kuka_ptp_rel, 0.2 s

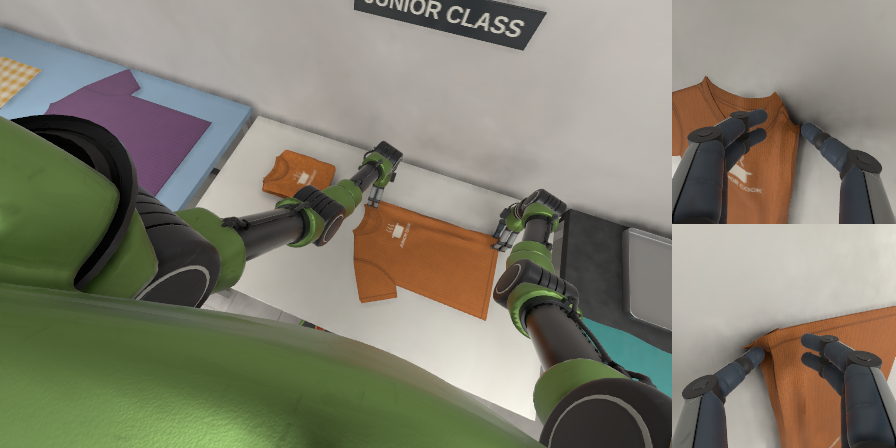R joints 14 34 39 6 -54 162, 612 -360 29, -35 0 -94, -94 -1 35, 39, tips 0 -30 145, 12 26 146, -12 26 147. L joints -15 33 40 -6 -54 -162, 608 79 28, -35 0 -94, 94 0 -35, 37, tips 0 28 146, 12 -26 147, -12 -26 147. Torso joints 748. Base. Camera 91 21 930, 38 16 -91, 38 -93 0

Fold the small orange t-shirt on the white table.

R: PTP_REL {A1 -0.01, A2 0.18, A3 -0.02, A4 -0.02, A5 -0.17, A6 0.03}
R: GRIP(48.2)
R: SET_thumb({thumb_x 0.0, thumb_y -3.0, thumb_z -0.3})
R: SET_index({index_x 0.0, index_y 2.6, index_z 0.0})
R: SET_middle({middle_x 0.0, middle_y 2.6, middle_z 0.0})
L: PTP_REL {A1 0.00, A2 0.05, A3 0.21, A4 0.02, A5 -0.27, A6 -0.03}
L: GRIP(42.9)
L: SET_thumb({thumb_x 0.0, thumb_y 2.6, thumb_z 0.0})
L: SET_index({index_x 0.0, index_y -2.6, index_z 0.0})
L: SET_middle({middle_x 0.0, middle_y -2.6, middle_z 0.0})
